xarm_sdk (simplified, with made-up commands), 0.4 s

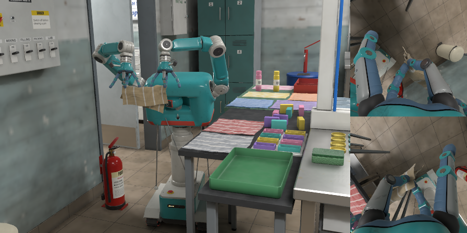R 504 -190 195, 30 3 -95, -95 -10 -31, 1, tips 0 -6 121, 81 0 120, 0 8 121, -75 0 122. L 488 24 195, 31 3 -95, 95 8 31, 0, tips 0 5 122, 75 0 122, 0 -8 122, -75 0 122. Base. Camera 2392 516 509, -95 -22 -24, -22 98 -3
right.set_servo_cartesian([504.3, -189.6, 194.6, -162.2, -0.1, -84.2])
right.set_gripper_position(5)
right.move_thumb(0.0, -6.2, 121.2)
right.move_index(81.5, 0.0, 119.7)
right.move_middle(0.0, 8.0, 120.6)
right.move_ring(-75.2, 0.0, 121.8)
left.set_servo_cartesian([487.6, 24.0, 194.9, 162.1, -0.4, 94.8])
left.set_gripper_position(0)
left.move_thumb(0.0, 5.0, 121.6)
left.move_index(75.1, 0.0, 121.7)
left.move_middle(0.0, -7.9, 121.7)
left.move_ring(-75.1, 0.0, 121.7)
base.move(0.0, 0.0, 0.0)

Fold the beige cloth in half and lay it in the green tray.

right.set_servo_cartesian([504.9, -189.5, 194.3, -162.3, -0.1, -84.3])
right.set_gripper_position(0)
right.move_thumb(0.0, 11.3, 108.8)
right.move_index(84.5, 0.0, 117.5)
right.move_middle(0.0, -16.7, 101.4)
right.move_ring(-75.7, 0.0, 122.1)
left.set_servo_cartesian([488.2, 24.2, 194.6, 162.0, -0.4, 94.8])
left.move_thumb(0.0, -14.0, 108.0)
left.move_index(75.5, 0.0, 122.0)
left.move_middle(0.0, 18.9, 99.9)
left.move_ring(-75.5, 0.0, 122.0)
base.move(10.4, 7.1, -8.5)
